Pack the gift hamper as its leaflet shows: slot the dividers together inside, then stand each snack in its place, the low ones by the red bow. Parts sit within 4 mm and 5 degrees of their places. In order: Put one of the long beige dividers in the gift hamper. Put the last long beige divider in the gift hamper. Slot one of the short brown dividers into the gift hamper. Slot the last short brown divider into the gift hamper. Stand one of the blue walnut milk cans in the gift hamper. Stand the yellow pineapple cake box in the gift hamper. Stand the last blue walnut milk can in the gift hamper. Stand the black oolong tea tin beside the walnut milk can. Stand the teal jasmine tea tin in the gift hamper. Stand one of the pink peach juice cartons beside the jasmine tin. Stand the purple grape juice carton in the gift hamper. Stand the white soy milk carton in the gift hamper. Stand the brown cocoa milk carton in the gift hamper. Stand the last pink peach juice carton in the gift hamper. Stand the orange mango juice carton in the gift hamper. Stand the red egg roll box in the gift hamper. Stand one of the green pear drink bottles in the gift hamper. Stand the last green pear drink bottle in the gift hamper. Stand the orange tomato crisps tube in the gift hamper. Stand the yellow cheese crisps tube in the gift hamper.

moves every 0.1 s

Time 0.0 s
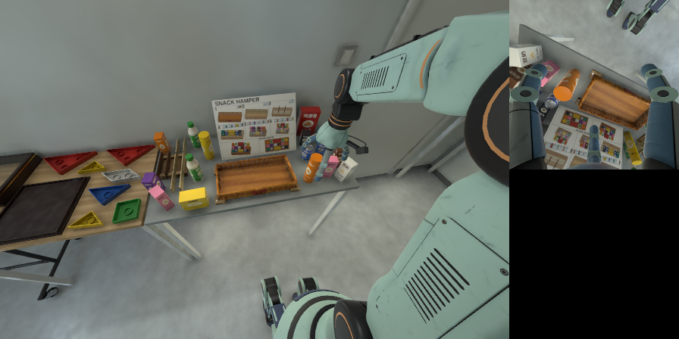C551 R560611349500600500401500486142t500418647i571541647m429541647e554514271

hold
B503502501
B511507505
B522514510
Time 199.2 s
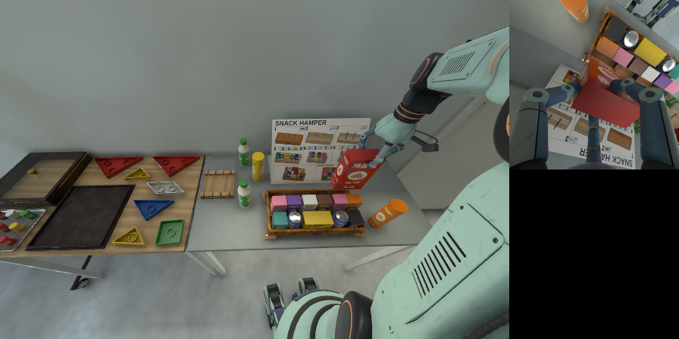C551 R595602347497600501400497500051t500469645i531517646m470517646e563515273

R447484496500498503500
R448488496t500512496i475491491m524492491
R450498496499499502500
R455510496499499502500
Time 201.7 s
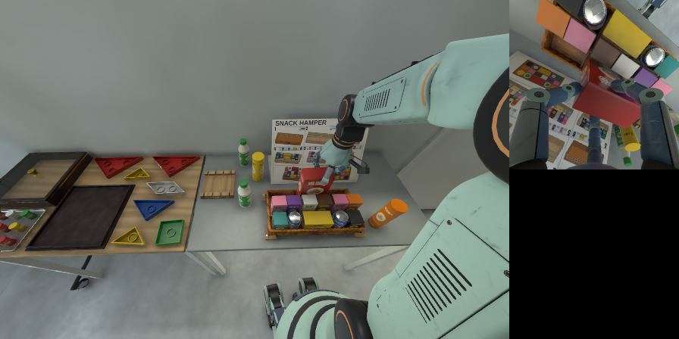C551 R565622343501600501400501495051t500471645i531519646m470519646e555513270

R501503500500500503500t500507498
R506506500500500505500m525494491
R507512500500500504500
R505516500500500503500
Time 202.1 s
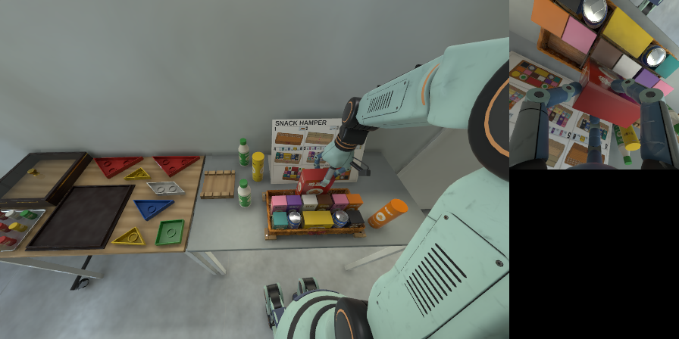C551 R566625343496600501400496495051t500471645i531519646m470519646e556514272

R503517499i474493491m525495491
R502515499t500506498
R501510500
R500506500i474494490
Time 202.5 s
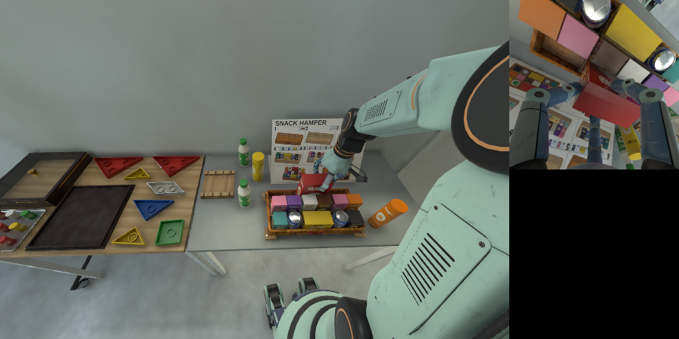C551 R567632343495600501400495495051t500471645i531519646m470519646e557516276

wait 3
R500500500t500504499i480495494m519496494
Rt500501500i493498499m507499499
Rt500499500i501500500m499500500
Rt500497500i503502500m498502500
Rt500495500i504503500m496502500
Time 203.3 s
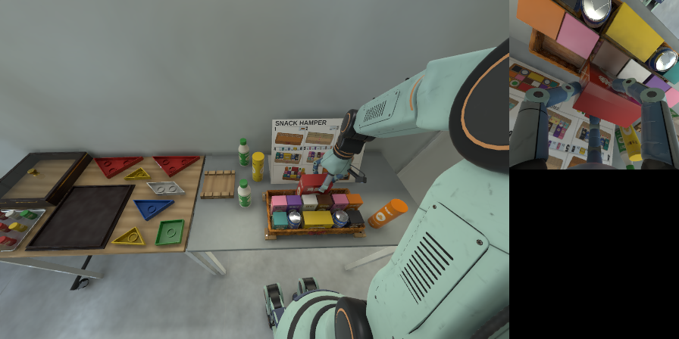C551 R567633343495600501400495495056t500469645i534520647m468520646e557516276

Rt500489501i506504500m494504500
Ri504502500m494503500
Ri501500500m498501500
Rt500497500m500499500
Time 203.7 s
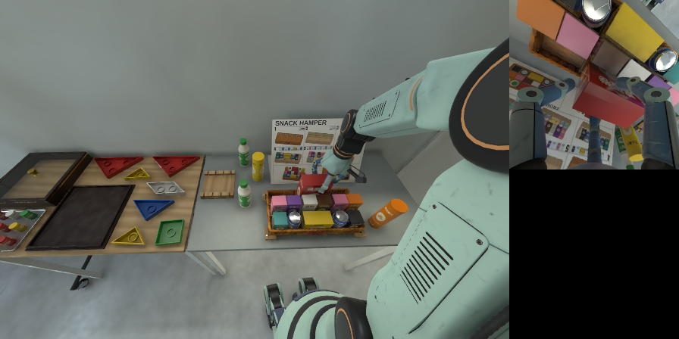C551 R567633343495600501400495495070t500458646i538522647m463522646e557516276

Ri499499500
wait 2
R500487500
R497475500
R482474499500496499500
